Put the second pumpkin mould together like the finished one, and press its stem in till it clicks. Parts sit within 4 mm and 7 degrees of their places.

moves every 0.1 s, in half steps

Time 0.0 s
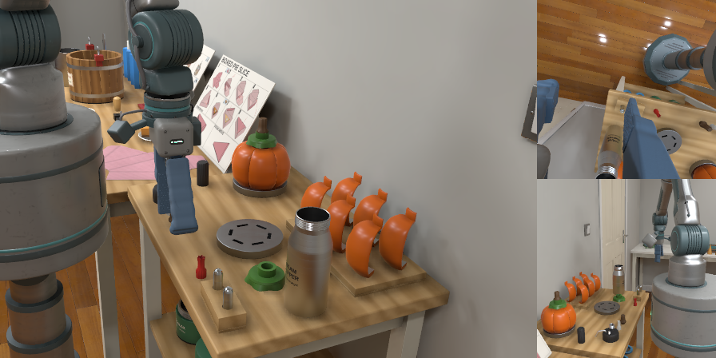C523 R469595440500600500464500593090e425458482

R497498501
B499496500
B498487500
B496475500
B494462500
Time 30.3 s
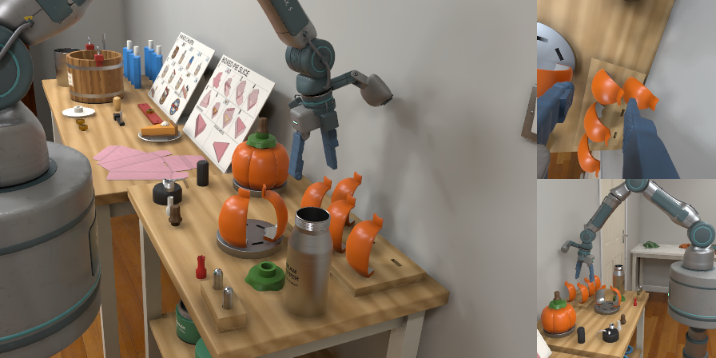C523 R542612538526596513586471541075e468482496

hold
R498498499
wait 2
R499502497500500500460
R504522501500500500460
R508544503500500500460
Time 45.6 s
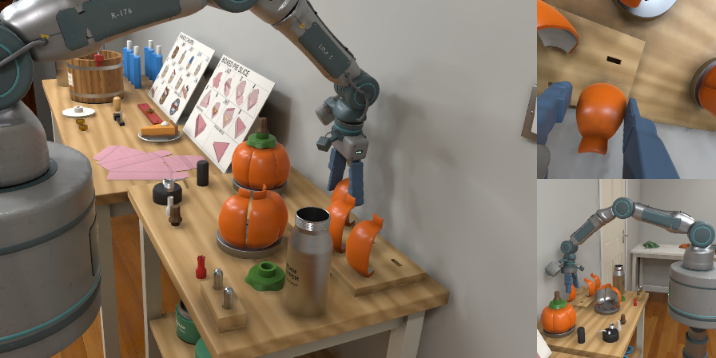C523 R548632550494599513459485590077e483514502

R499498497
R499498497500500500460
R499498497500500500460
R498498499500500500460
R498498499500500500460
R498498499500500500490
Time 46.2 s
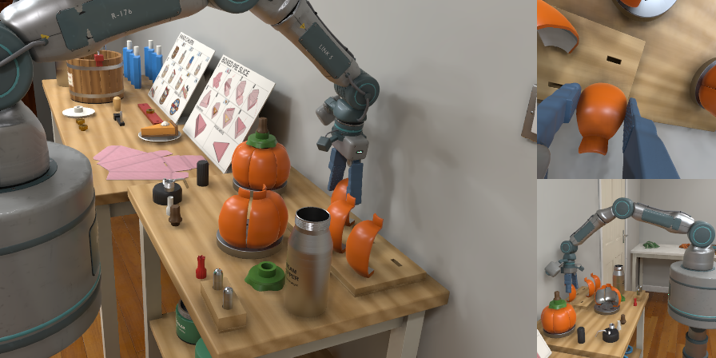C523 R548632550494599513459486590067e483514502

R497498497502500501490
R497498497502500501490
hold
R498498499
R498498499500500500500
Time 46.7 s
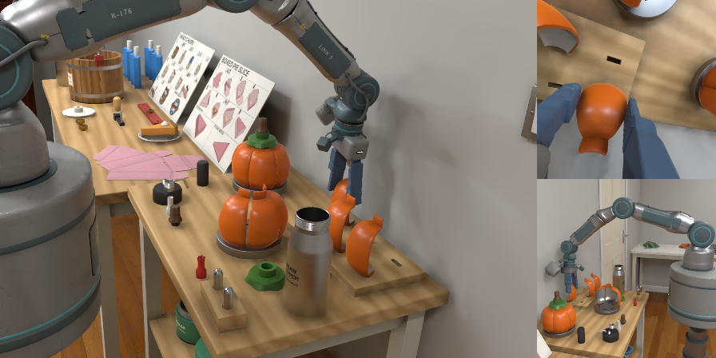C523 R548632550494599513459485590067e483514502

hold
hold
R499476497
R499450497
R497414497500502500500
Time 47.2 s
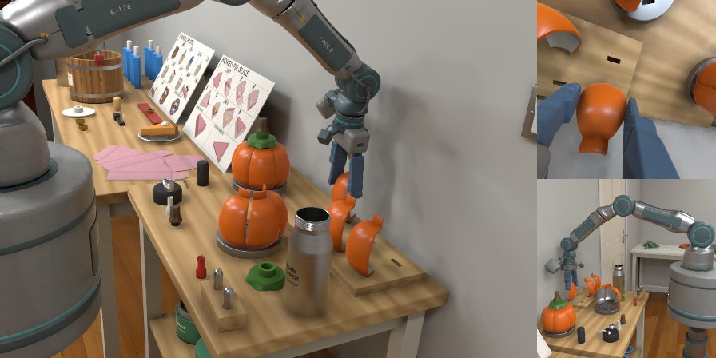C523 R548626550494599514459485590067e482511502

R491392497500508500500
R468390489500532500500
R440404479500558500500
R418424469500580500500
R408438466499590502500
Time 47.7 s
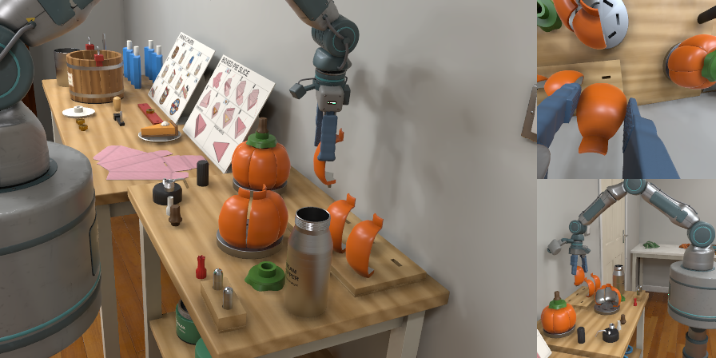C523 R535602546501599516503484599067e470485496

R404448464499596502500
R404452464497596501500
R403456464497596501500
R404470464497594501500
R416512468499584502500
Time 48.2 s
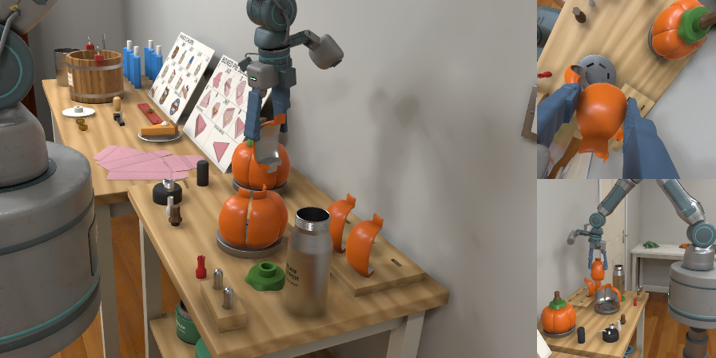C523 R510593537513599510577484562067e449464490

R433560474499568502500
R461598484497540501500
R486612493
R497606497
R497590497
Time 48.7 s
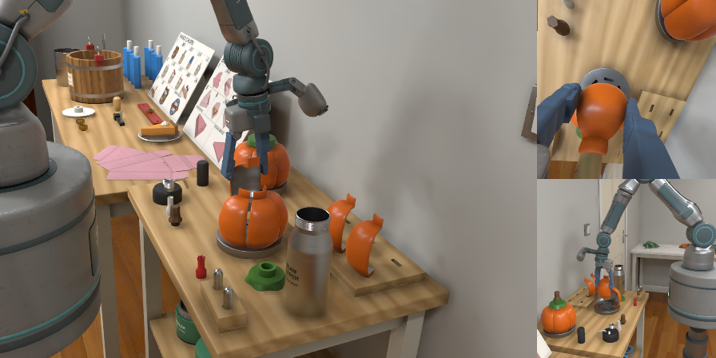C523 R503619535514599506590485542067e455472499

R497562497
R497540497
R499516497
R499504497
hold
hold
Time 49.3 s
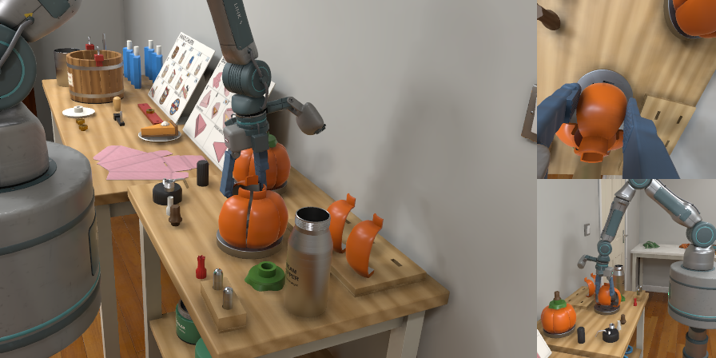C523 R503627534514599506590485542067e460479503

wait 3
R498496499
R497498503
R494498506
R493498508
R493498508
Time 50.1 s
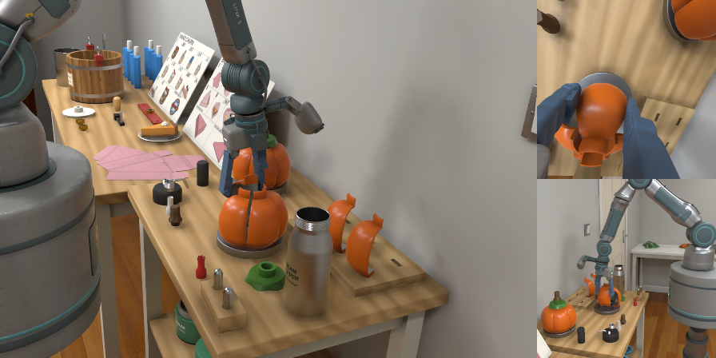C523 R502627536514599506590484542067e459479504

R493500508
R493500508
R495498509
R495498507
R494498506
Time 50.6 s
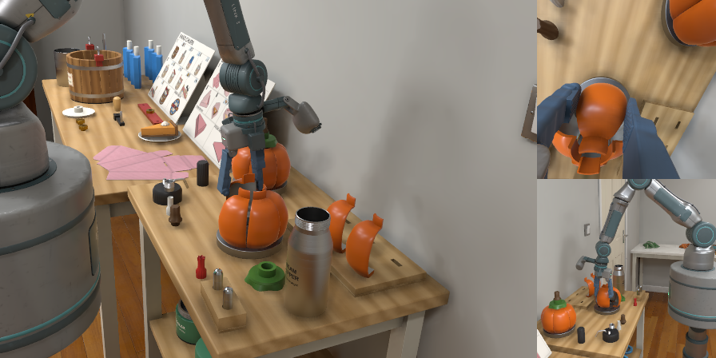C523 R501628539514599506590485542067e458480506

R494498506
R494498506
R497502503
R498506499
R499508497
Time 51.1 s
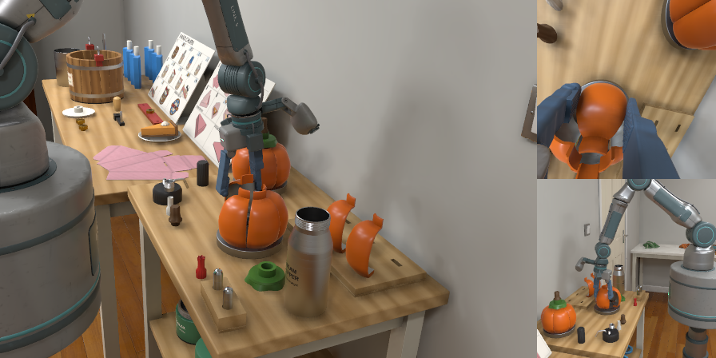C523 R500629540514599506590485542067e458481507

R499508497
R499508497
R499510497
R499510497
R499508497
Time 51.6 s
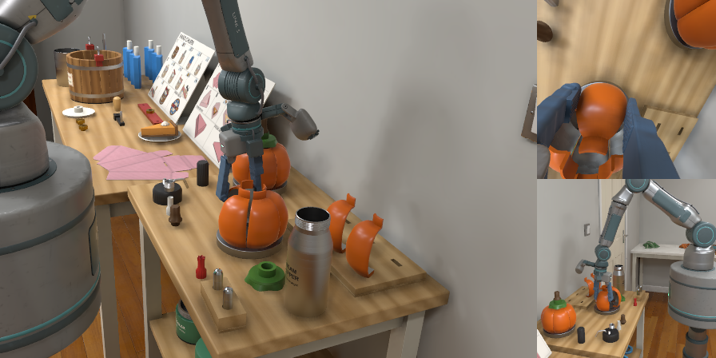C523 R501632540514599506590485542067e460483508

R497504497
R497504497
hold
hold
R499496497
hold
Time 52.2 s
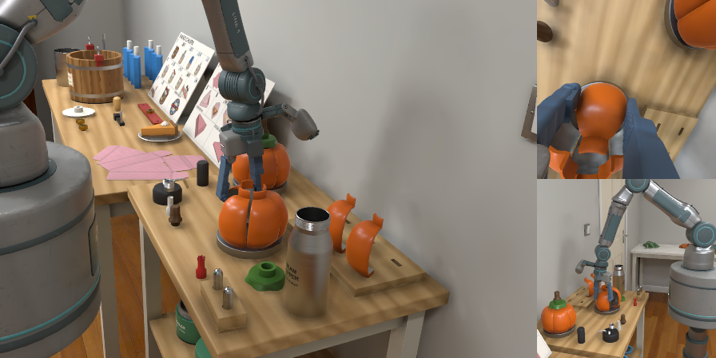C523 R501632540514599506590485542067e460483508

hold
R499498497
R499500497500500500510
R499502497500500500508
R499504497
hold
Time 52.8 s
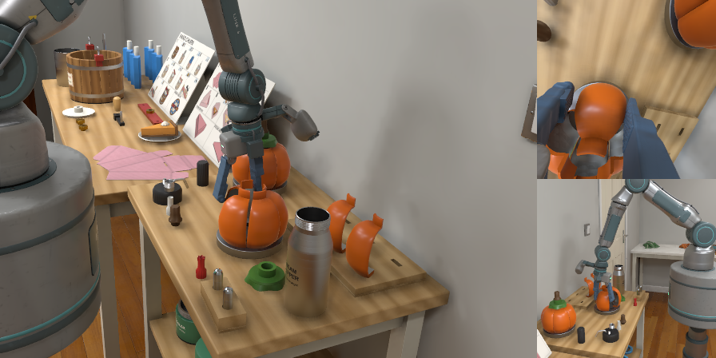C523 R501633541514599506590485542075e460484508

R497490497
R499466497
R505436498
R517408493503502499500
R539408480503502497500
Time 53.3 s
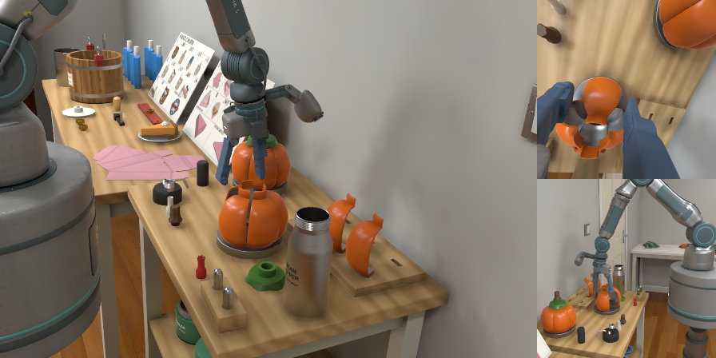C523 R503619540515599507590483541075e456476504

R573442462502500494500
R601478448503498492500
R615494443505500493500
R616494441505500491500
R614492440503500491500
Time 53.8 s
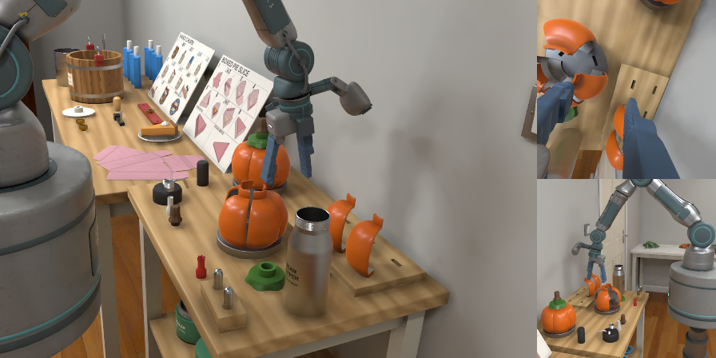C523 R530614527520597510588477541075e464476492

R609492443503500491500
R596494449503500491500
R578496458503500492500
R555496471503500492500
R534496482
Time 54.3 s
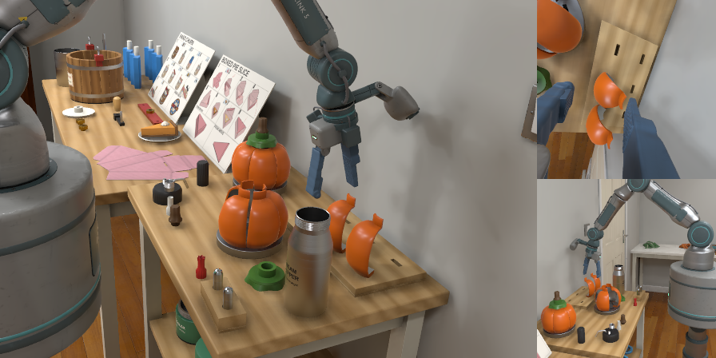C523 R551613516526596513587471540075e473482484

R513496492
hold
hold
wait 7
R497498501
hold
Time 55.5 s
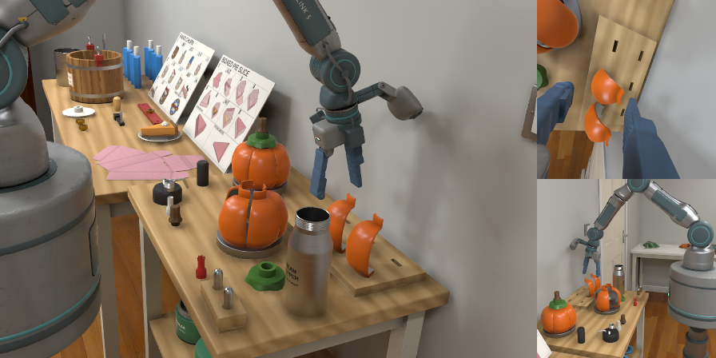C523 R552613516527596513587470540075e474482483

hold
hold
R502522501500500500460
R507544505500500500460
R505550504500500500460
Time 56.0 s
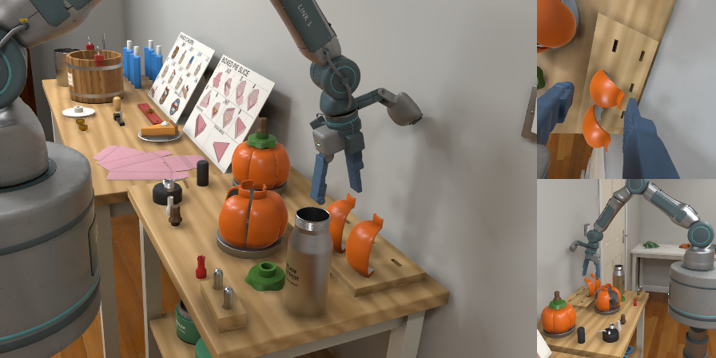C523 R553617516526596513587471540072e476486484

R501534503500500500460
R496514499501500498470
R496502499
R498498499500500500500
hold
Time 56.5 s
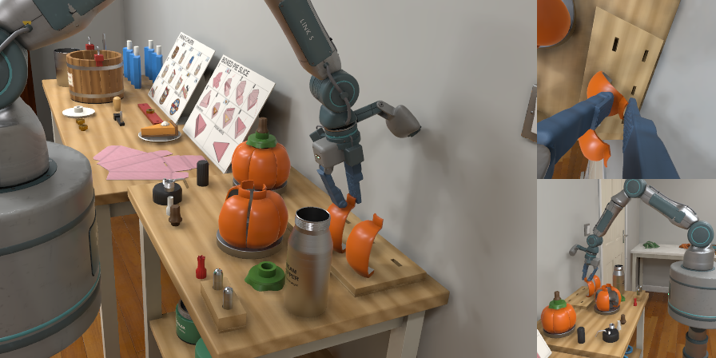C523 R553622517527596513587470540022e478489485

R498498499
hold
hold
hold
R493498495499500504500
R486498493495500509500
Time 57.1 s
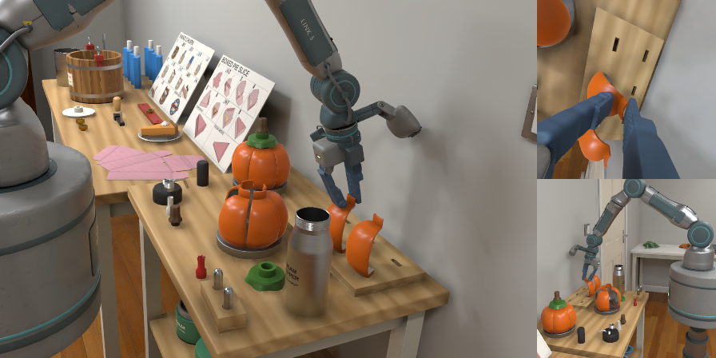C523 R553622516526596512587472541022e478489485

R482500491493500513500
R484500492493500513500
R486500493497500509500
R489498496497500508500
R492498497
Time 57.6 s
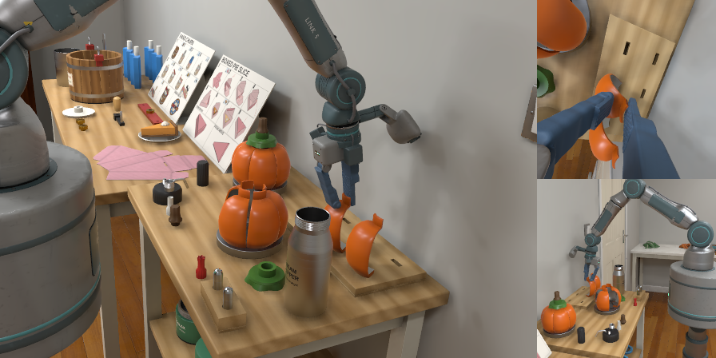C523 R549623515516598508589482542022e479490486

hold
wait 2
R498498499500500500478
hold
hold
R498496499
